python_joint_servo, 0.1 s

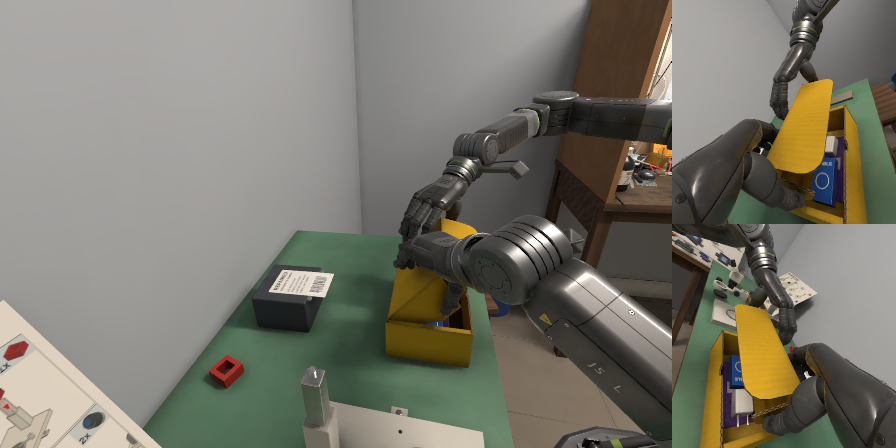R joints 96 50 -96 99 96 -27 -8, 564 -107 134, 21 27 -94, 57 75 34, 80, tips 15 0 124, 21 95 125, 4 94 125, -13 95 122, -27 96 107. L joints 65 29 -49 91 76 -57 -16, 574 23 132, 17 -30 -94, -45 82 -34, 80, tips 14 0 125, 21 -96 125, 4 -94 125, -12 -95 122, -27 -92 108. Torso joints 236. Base. Camera 618 483 471, 20 -87 -44, -98 -19 -7
right.servo_j([1.679, 0.874, -1.683, 1.734, 1.674, -0.474, -0.137])
right.gripper.move(0.080)
right.move_thumb(0.015, 0.000, 0.124)
right.move_index(0.021, 0.095, 0.125)
right.move_middle(0.004, 0.094, 0.125)
right.move_ring(-0.013, 0.095, 0.122)
right.move_little(-0.027, 0.096, 0.107)
left.servo_j([1.131, 0.504, -0.860, 1.587, 1.323, -0.997, -0.280])
left.gripper.move(0.080)
left.move_thumb(0.014, 0.000, 0.125)
left.move_index(0.021, -0.096, 0.125)
left.move_middle(0.004, -0.094, 0.125)
left.move_ring(-0.012, -0.095, 0.122)
left.move_little(-0.027, -0.092, 0.108)
torso.move(0.236)
base.move(0.000, 0.000, 0.000)

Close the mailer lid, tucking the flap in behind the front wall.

right.servo_j([1.667, 0.882, -1.719, 1.759, 1.575, -0.429, -0.040])
right.gripper.move(0.078)
right.move_thumb(0.016, 0.001, 0.125)
right.move_index(0.021, 0.095, 0.126)
right.move_middle(0.004, 0.093, 0.125)
left.servo_j([1.103, 0.528, -0.888, 1.617, 1.288, -0.951, -0.241])
left.gripper.move(0.078)
left.move_thumb(0.016, -0.001, 0.125)
left.move_index(0.021, -0.094, 0.126)
left.move_middle(0.004, -0.095, 0.125)
left.move_little(-0.028, -0.096, 0.106)
